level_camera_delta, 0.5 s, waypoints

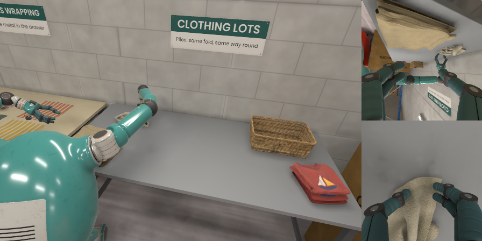R -221 798 1288, 1 100 0, 4 -1 -100, 43, tips 0 -31 145, 12 29 146, -12 29 147. L -688 630 1031, 87 47 11, -12 0 99, 65, tips 0 42 146, 12 -41 147, -12 -41 146. Base. Camera 828, 2 52 85, 100 -4 0

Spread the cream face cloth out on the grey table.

R500511500500500500501t500500500i500500501m500500500 L500500500500500500501t500501500i500499500m500500500 B500500500
